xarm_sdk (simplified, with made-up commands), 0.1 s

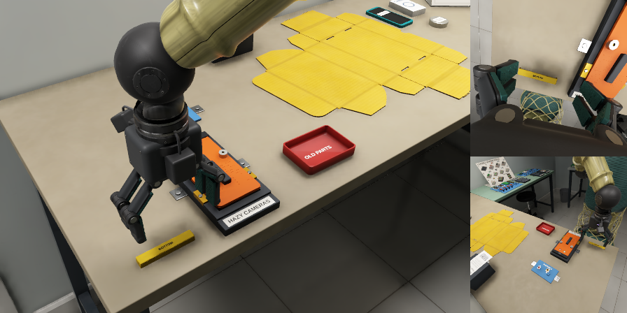R 639 186 60, 0 0 -100, 13 -99 0, 105. Base. Camera 205 328 536, 67 -37 -64, -48 -88 1
arm.set_servo_cartesian([638.9, 185.5, 60.1, 179.8, 0.0, 7.5])
arm.set_gripper_position(799)
base.move(0.0, 0.0, 0.0)

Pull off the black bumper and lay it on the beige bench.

arm.set_servo_cartesian([680.1, 160.5, 61.5, 179.8, 0.1, 7.5])
